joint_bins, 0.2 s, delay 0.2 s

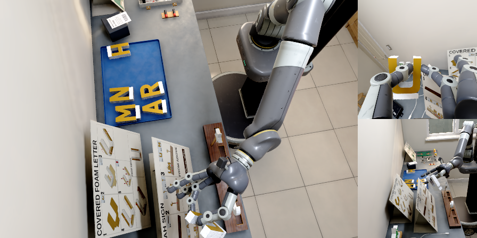R joints -69 28 -5 97 58 -42 94, 509 680 420, 77 62 -13, 49 -72 -48, 14, tips 0 -21 175, 30 95 177, 0 17 178, -30 95 176. Torso joints 746. Base. Camera 562 663 1125, -6 -35 -94, -99 15 0

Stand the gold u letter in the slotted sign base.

109 141 131 119 170 92 117 0 128 128 128 128 128 128 128 128 128 128 128 128 128 128 128 128
